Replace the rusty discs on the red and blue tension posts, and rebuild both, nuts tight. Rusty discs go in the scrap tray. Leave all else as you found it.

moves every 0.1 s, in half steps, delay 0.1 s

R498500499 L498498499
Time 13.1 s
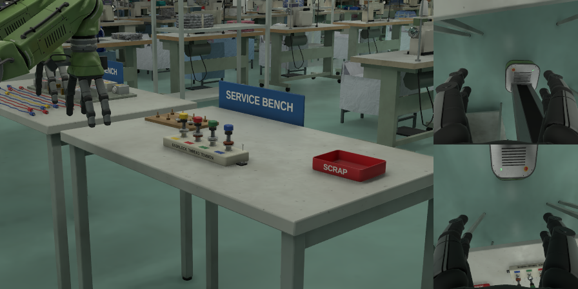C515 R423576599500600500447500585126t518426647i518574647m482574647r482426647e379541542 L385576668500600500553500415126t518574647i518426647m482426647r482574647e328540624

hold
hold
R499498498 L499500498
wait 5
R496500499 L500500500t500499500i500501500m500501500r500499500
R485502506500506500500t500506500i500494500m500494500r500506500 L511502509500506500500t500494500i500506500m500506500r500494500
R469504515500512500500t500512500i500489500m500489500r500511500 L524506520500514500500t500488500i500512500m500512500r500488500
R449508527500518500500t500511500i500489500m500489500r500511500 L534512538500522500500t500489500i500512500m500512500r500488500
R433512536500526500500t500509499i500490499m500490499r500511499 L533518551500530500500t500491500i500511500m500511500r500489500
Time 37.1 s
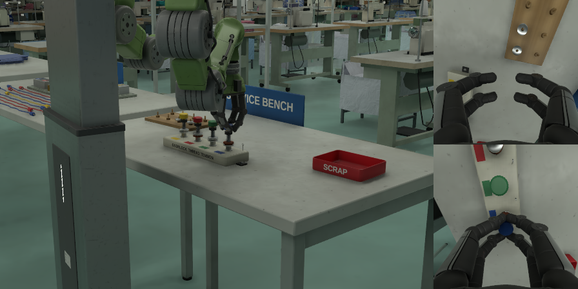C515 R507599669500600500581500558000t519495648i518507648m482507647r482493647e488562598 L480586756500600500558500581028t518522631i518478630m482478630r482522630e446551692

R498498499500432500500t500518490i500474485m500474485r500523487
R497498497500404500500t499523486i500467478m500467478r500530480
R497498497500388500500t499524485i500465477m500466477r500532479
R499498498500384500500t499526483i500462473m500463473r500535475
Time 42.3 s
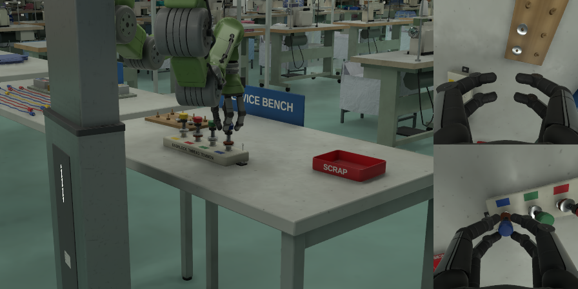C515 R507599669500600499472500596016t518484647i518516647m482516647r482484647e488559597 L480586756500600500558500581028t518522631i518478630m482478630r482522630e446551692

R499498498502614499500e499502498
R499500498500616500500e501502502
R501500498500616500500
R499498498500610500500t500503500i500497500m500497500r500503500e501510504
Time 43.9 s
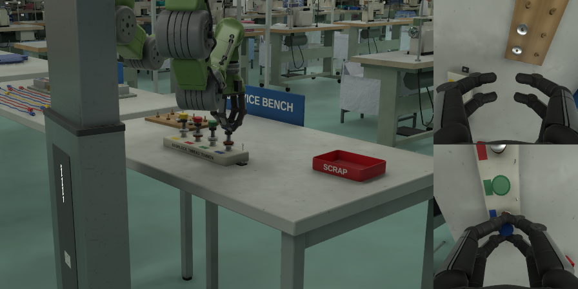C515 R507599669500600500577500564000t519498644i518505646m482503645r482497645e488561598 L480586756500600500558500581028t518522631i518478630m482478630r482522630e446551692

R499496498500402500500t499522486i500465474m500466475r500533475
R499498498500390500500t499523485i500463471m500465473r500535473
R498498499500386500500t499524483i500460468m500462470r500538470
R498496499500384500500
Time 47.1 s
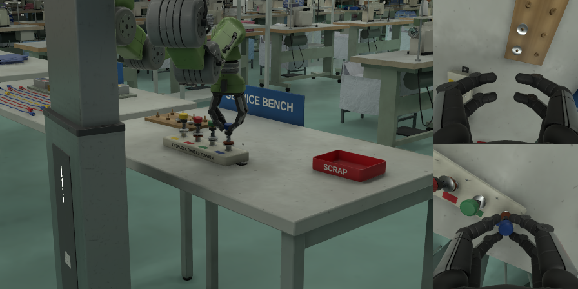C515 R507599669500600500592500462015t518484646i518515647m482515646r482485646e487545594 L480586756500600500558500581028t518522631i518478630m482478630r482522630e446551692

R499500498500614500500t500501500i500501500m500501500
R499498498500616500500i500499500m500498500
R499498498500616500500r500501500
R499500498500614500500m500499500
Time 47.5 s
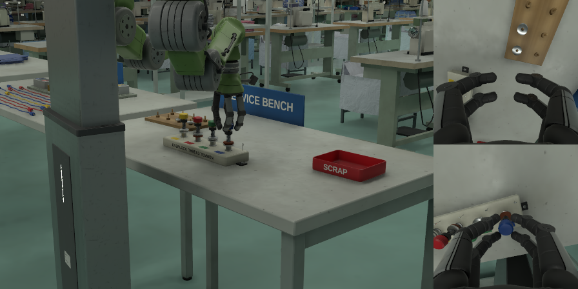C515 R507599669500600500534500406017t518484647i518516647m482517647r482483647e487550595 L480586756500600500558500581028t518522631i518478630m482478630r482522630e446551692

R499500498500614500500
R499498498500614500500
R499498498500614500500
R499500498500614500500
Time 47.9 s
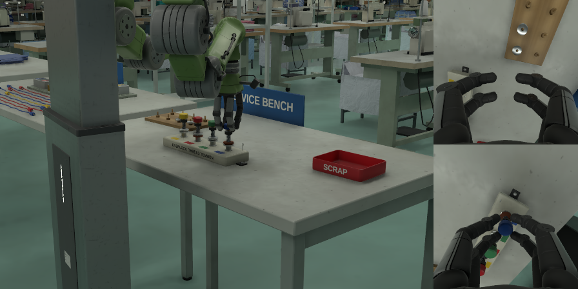C515 R507599669500600500445500416016t518484647i518516647m482516647r482484647e488555596 L480586756500600500558500581028t518522631i518478630m482478630r482522630e446551692

R499500498500616500500
R499500496500616500500
R499498496500614500500
R498498499500614500500e501504504
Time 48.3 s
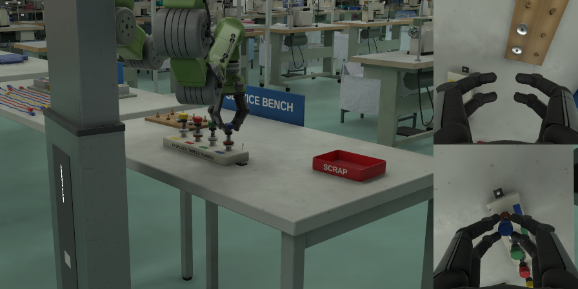C515 R507599668500600500401500484016t518484647i518516647m482516647r482484647e488559597 L480586756500600500558500581028t518522631i518478630m482478630r482522630e446551692

R498500499500614500500
R499500498500614500500e500498500
R501500498500614500500e500498500
R499498498500614500500e500496500
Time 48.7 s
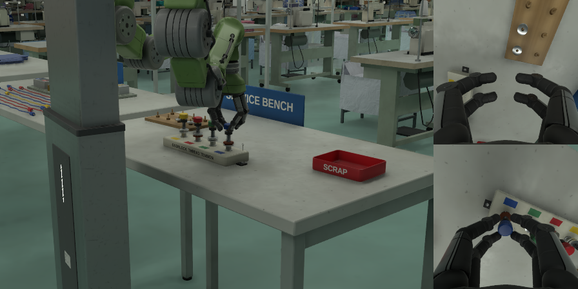C515 R507599669500600500421500561016t518484647i518516647m482516647r482484647e488559597 L480586756500600500558500581028t518522631i518478630m482478630r482522630e446550692

R499500496500616500500e500500500
R499498498500616500500e501500502
R499500498500614500500e500500500
R499498498500614500500e501500502
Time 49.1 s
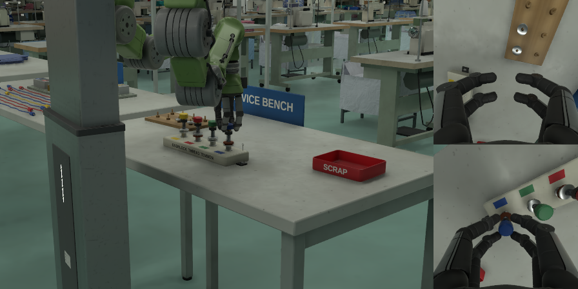C515 R507599669500600500492500600016t518484647i518516647m482516647r482484647e488559598 L480586756500600500558500581028t518522631i518478630m482478630r482522630e446550692

R499498496500614500500e499500498
R499498498502614499500
R499500498502610499500t500503500i500496500m500497500r500503500
R499500498500586500500t500505500i500494500m500495500r500506500
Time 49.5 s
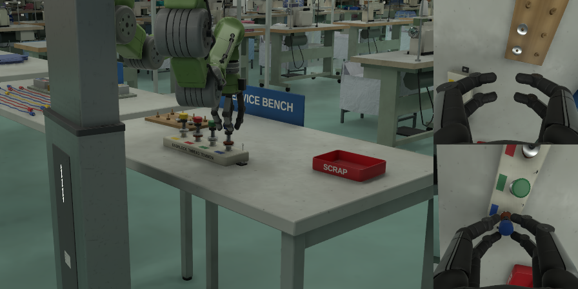C515 R507599669500600500567500574015t518485647i518515647m482516647r482484647e488561598 L480586756500600500558500581028t518522631i518478630m482478630r482522630e446550692

R499500498500556500500t500505500i500494500m500495500
R499500496500526500500t500505500i500494500m500494500r500506500
R499498498500508500500t500505500i500494500m500494500r500506500
Rt500505500i500494500m500494500r500506500
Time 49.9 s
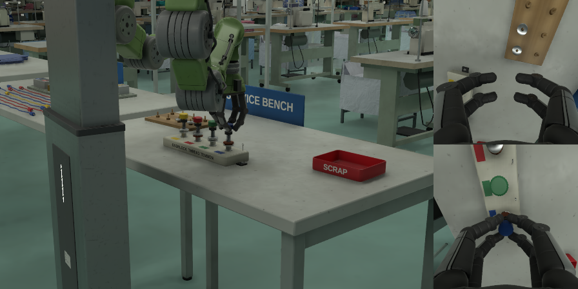C515 R507599669500600500584500554002t518491647i518509647m482510647r482491647e488562598 L480586756500600500558500581028t518522631i518478630m482478630r482522630e446550692

Rt500502500i500497499m500498499r500502499
R499498496500496500500t500513494i500481490m500481491r500519491
R499498496500484500500t500522488i500468480m500469481r500531481
R498498499500464500500t500520489i500470482m500471483r500529483e499488496 Le500502500
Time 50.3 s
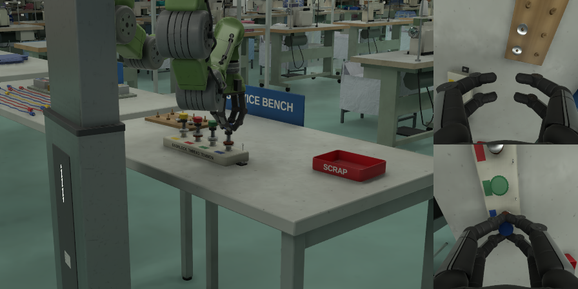C515 R507599669500600500581500558000t519495646i518506647m482505646r482495646e488562598 L480586756500600500558500581028t518522631i518478630m482478630r482522630e446550692

R498498499500432500500t500516491i500474485m500476486r500524486
R497498497502402499500t499513493i500477487m500480489r500521488
R497498497502388499500t499512494i500478488m500482490r500519489
R497498497500386500500t499510495i500479489m500483491r500518490
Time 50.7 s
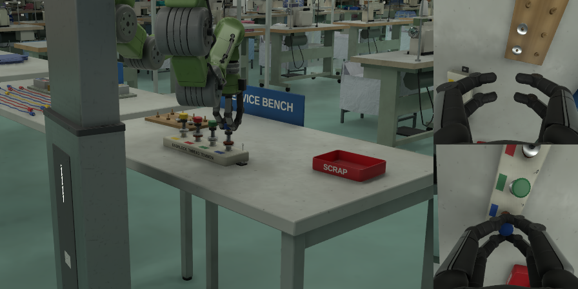C515 R507599669500600500542500591000t519498645i518504647m482503645r482497646e488559597 L480586756500600500558500581028t518522631i518478630m482478630r482522630e446551692

R499498498498386501500i500480489m500484492r500517491
R498498499500386500500t499509495i500481489r500516491
R497498497500384500500i500482490m500485492
R499498496500384500500r500516491
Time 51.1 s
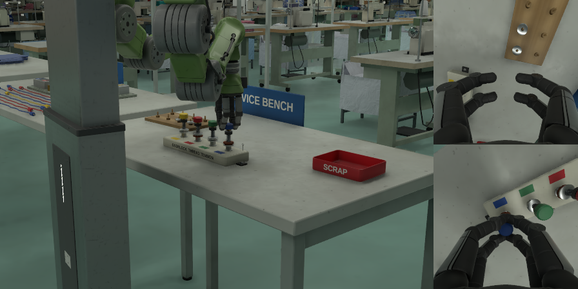C515 R507599669500600500452500588000t519497645i518504646m482503645r482497646e488555596 L480586756500600500558500581028t518522631i518478630m482478630r482522630e446551692

R499498496500386500500t499509496r500516492
R499498496500386500500i500483491m500486493r500515492
R497498497500386500500
R499498496500386500500
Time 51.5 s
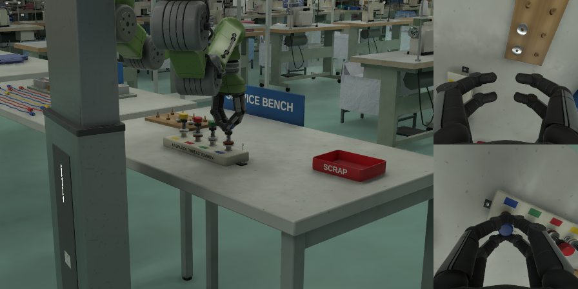C515 R507599669500600500406500534000t519497645i518504646m482503645r482497646e488553596 L480586756500600500558500581028t518522631i518478630m482478630r482522630e446551692

R499498496500384500500
R499498496500384500500r500516492
R499498498500386500500
R499500498500386500500
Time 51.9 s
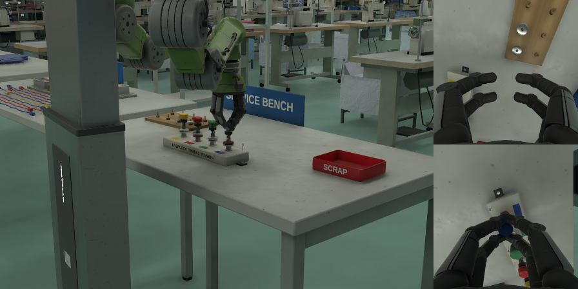C515 R507599669500600500417500445000t519497646i518504646m482503645r482497646e487548595 L480586756500600500558500581028t518522631i518478630m482478630r482522630e446551692

R499500498500386500500i500484491r500515492
R499500496500386500500
R499498498500386500500e499500498
R499498498500384500500
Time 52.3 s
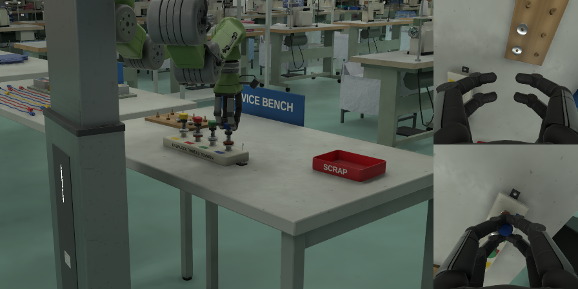C515 R507599669500600499484499401000t519497646i518504646m482503645r482497646e487546595 L480586756500600500558500581028t518522631i518478630m482478630r482522630e446551692

R499498498502384499500e499500498
R499498496500386500500
R499500496500386500500e500502500
R499498498500386500500e501504502
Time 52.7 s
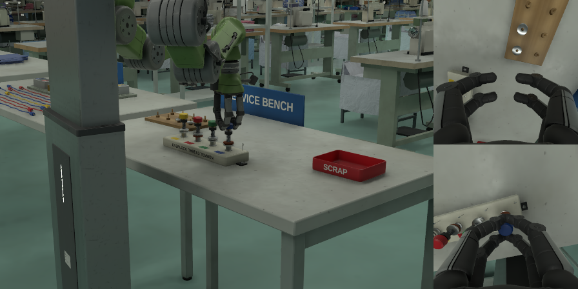C515 R507599668500600500553499415000t519497646i518504646m482503645r482497646e487545594 L480586756500600500558500581028t518522631i518478630m482478630r482522630e446551692

R499500498500386500500e500504500
R498498499501390502500
R498500499501414502500e500496500
R499498496500444500500i500484492
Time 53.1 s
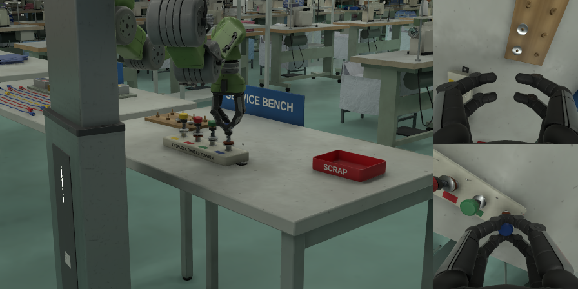C515 R507599669500600500599500484000t519497646i518504646m482503645r482497646e487545595 L480586756500600500558500581028t518522631i518478630m482478630r482522630e446551693

R499496498500472500500
R498494499t499507496i500486493m500488494r500513494
R499494498t499505498i500489495m500491496r500510496
Rt499505497r500510495
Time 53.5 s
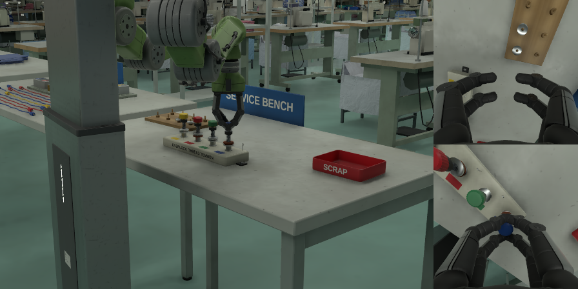C515 R507598669500600500600500497000t519497646i518504646m482503645r482497646e487544595 L480586756500600500558500581028t518522631i518478630m482478630r482522630e446551693

Rr500510495
Ri500490495m500492496r500509495
R498496499t499506497i500489494m500490495r500511495 L501498496
R498484499 L512500484500504500500
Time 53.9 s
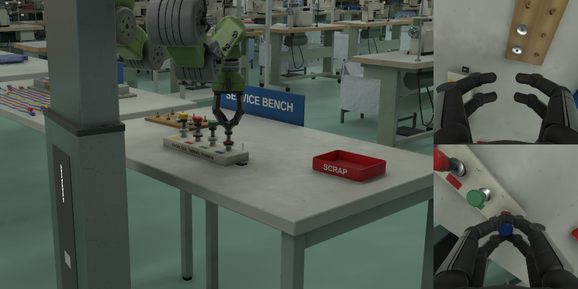C515 R507598669500600500600500497000t519497645i518503646m482503646r482497646e487544595 L480586756500600500558500581028t518522631i518478630m482478630r482522630e446551692

R503470495500502500500 L527502470500506500500
R522458483500510500500e502502499 L546504449500510500500e501490475
R546456470500518500500i500489495e503504495 L562504434500514500500e501486468
R571468459502528499500t499507497i500488494m500489495e503502497 L574506423500518500500e501482468
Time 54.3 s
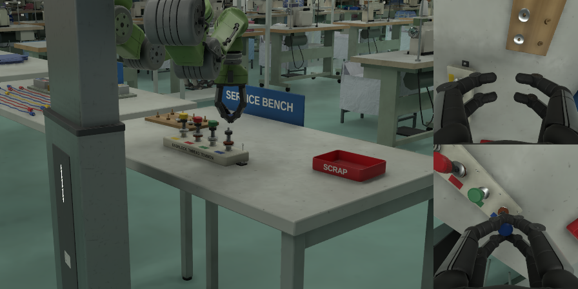C515 R510591667500600500600500492000t519496646i518503646m482503646r482497646e488543595 L487587749500600500562500578028t518522631i518478630m482478630r482522630e447550690

R588486450500536500500t499508496i500487493m500488494r500513493 L579506419500518500500
R595500446499538498500t499507497i500488494m500489495r500512494 L578508417499518498500
R596506443499536498500t499508496i500487493m500488494r500513493 L576508418499518498500
R597512445499536498500t499510495i500485492m500486493r500515492 L571508415499518498500
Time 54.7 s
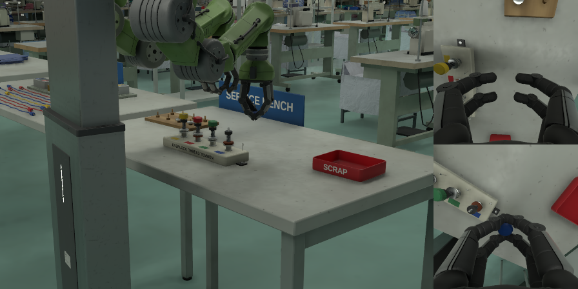C515 R528589657500600501595500468000t519496646i518503646m482503646r482497646e488544593 L504589732500600500572500569028t518522631i518478630m482478630r482522630e448548684

R595514446498536499500m500485492 L564506409499520498500
R595516446498534499500 L546508399498520499500
R597516445499532498500 L528508392498520499500
R594518444499534498500 L506508388498520499500
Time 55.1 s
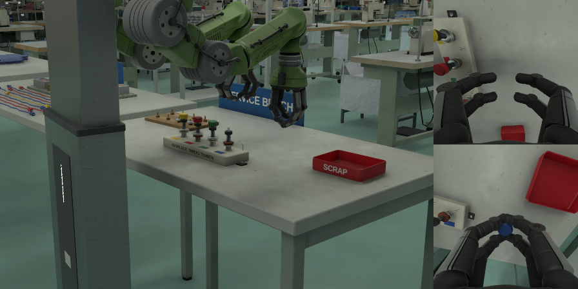C515 R551592644499600500582501443000t519496646i518503646m482503646r482497646e494545595 L516591710500600500582500557028t518522631i518478630m482478630r482522630e448548679

R592518445499534498500 L489506387499520498500
R588520437499534498500 L478506388500518500500
R577520428499536498500 L476504388498518501500
R556522413499538498500 L476504388496518501500
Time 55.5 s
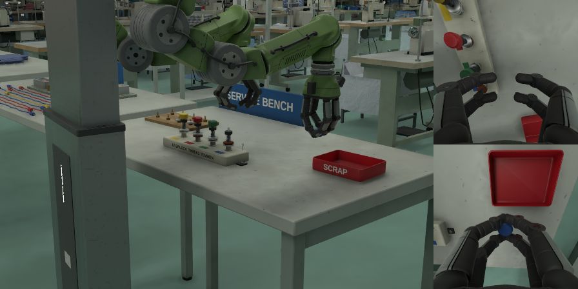C515 R567596633499600500568501426000t519496646i518503646m482503646r482497646e500546596 L514592689500600501589499546028t518522631i518478630m482478630r482522630e441549675

R533522403499538498500 L476502393498518501500
R506522396499536498500 L478506407498514501500
R486520394498534499500 L481512426498512501500
R476518394498532499500 L487520456
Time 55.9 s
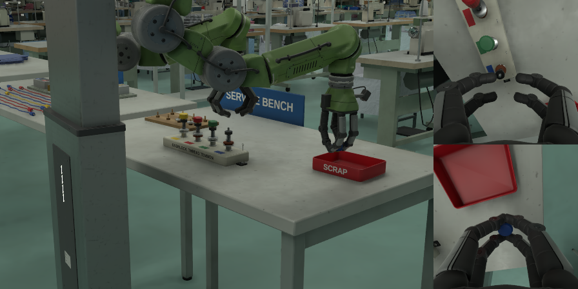C515 R572601609499600501543501410000t519496646i518503646m482503646r482497646e498549591 L509594667500600501594500535028t518522631i518478630m482478630r482522630e434548674

R474518401498530499500 L495522481
R478518415498526499500 L499514496
R482520430498520501500
R487522456498512501500 L498500501
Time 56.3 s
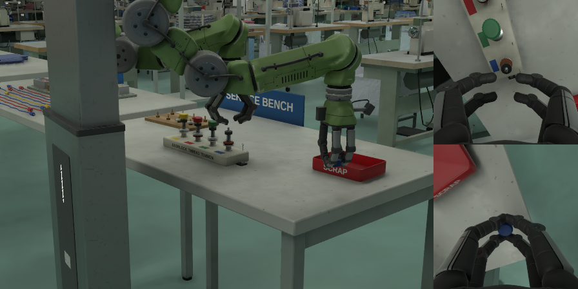C515 R568605591500600500525501403000t519496646i518503646m482503646r482497646e491551588 L508597664500600500594500534028t518522631i518478630m482478630r482522630e434550674

R492520477500506500500t499509496i500487493m500488494r500513493
R496512493t499507497i500489495m500490496r500511495
R499504498498502499500
Ri500490495r500510495
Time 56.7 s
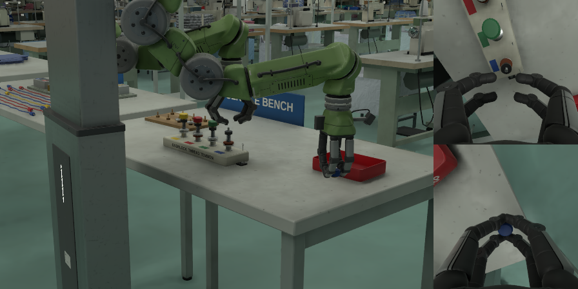C515 R567608588500600500522500402000t519496646i518503646m482503646r482497646e490552588 L508597664500600500594500534028t518522631i518478630m482478630r482522630e434550674

R498498501t499506498i500491496m500492496r500509496
Rt499505498
Ri500492497m500493497r500508497
Rt499504498i500494497m500495497r500507497
